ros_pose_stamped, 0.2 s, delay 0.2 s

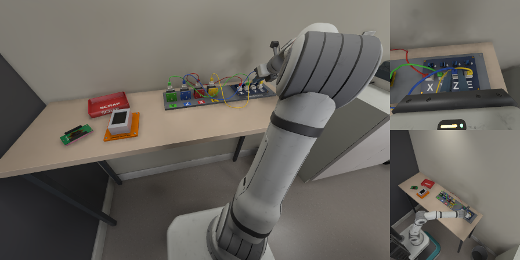R 620 -296 70, 64 3 -76, 4 -100 0, 13. Base. Head -10 45. Camera 4 135 400, 70 -13 -71, -18 -98 0
pose: {position: {x: 0.6198, y: -0.2964, z: 0.0704}, orientation: {x: -0.939, y: -0.020, z: -0.343, w: 0.007}}
gripper: {position: 0.0131}
base: {forward: 0.0000, left: 0.0000, turn_left: 0.000}
head: {pan: -0.183, tilt: 0.785}

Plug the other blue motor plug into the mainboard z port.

pose: {position: {x: 0.6200, y: -0.2964, z: 0.0654}, orientation: {x: -0.939, y: -0.019, z: -0.344, w: 0.011}}
gripper: {position: 0.0001}
